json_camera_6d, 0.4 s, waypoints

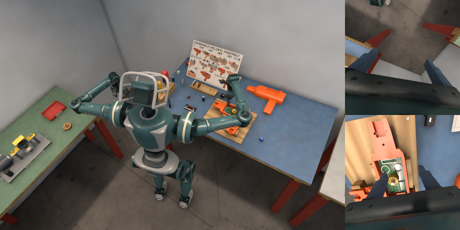R 414 -108 1717, 11 59 80, 49 -73 48, 70. L -370 -134 1807, 13 58 80, -93 -20 29, 110. Base. Camera 1471, -12 -59 -80
{"right": {"position": [0.414, -0.108, 1.717], "rotation": [-0.865, -0.335, 0.373, 0.489, -0.731, 0.476], "gripper": 0.070}, "left": {"position": [-0.370, -0.134, 1.807], "rotation": [-0.335, 0.786, -0.520, -0.934, -0.204, 0.294], "gripper": 0.110}, "base": [0.000, 0.000, 0.000]}

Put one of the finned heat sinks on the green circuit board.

{"right": {"position": [0.388, -0.169, 1.773], "rotation": [-0.920, -0.234, 0.315, 0.373, -0.772, 0.515], "gripper": 0.070}, "left": {"position": [-0.370, -0.133, 1.807], "rotation": [-0.336, 0.786, -0.520, -0.934, -0.204, 0.295], "gripper": 0.110}, "base": [0.000, 0.000, 0.000]}
